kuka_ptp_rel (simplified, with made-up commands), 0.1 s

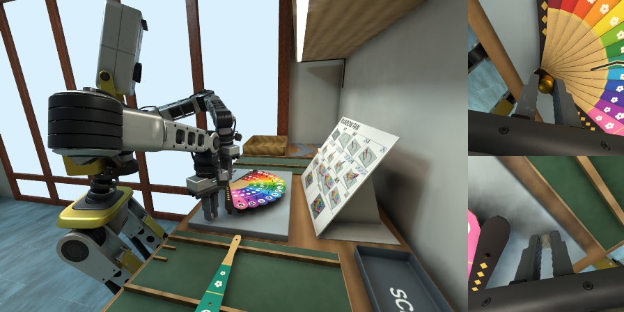R joints 117 58 -124 127 -85 73 -67, 348 -227 862, 0 0 -100, -76 -65 0, 14. L joints 107 10 -105 94 106 -77 -64, 401 -22 896, 0 0 -100, 59 -81 0, 20. Torso joints 332. Base. Camera 389 -778 1186, 6 96 -27, 100 -7 -4

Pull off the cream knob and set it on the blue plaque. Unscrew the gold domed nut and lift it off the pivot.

R: PTP_REL {A1 -0.19, A2 -0.08, A3 -0.08, A4 -0.13, A5 -0.17, A6 -0.17, A7 -0.03}
R: GRIP(0.0)
L: GRIP(0.0)
